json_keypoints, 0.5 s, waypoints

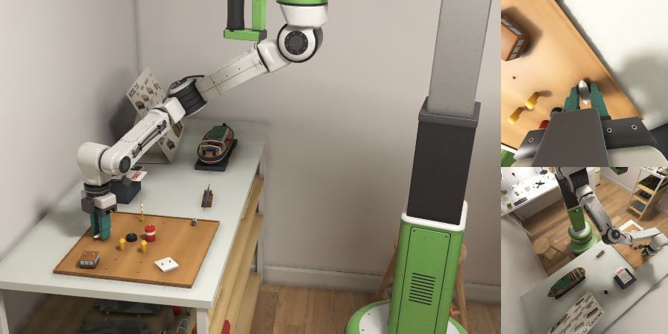R 766 378 867, 0 0 -100, 95 -30 0, 24. Base. Camera -148 1606 1692, 33 -86 -39, -93 -37 2
{"arm": {"points": [766.2, 378.6, 987.0, 745.6, 384.8, 866.9, 787.3, 371.6, 867.1]}, "base": [0.0, 0.0, 0.000]}

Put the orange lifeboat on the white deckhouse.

{"arm": {"points": [765.7, 378.8, 987.5, 749.1, 383.8, 867.4, 782.9, 373.2, 867.6]}}
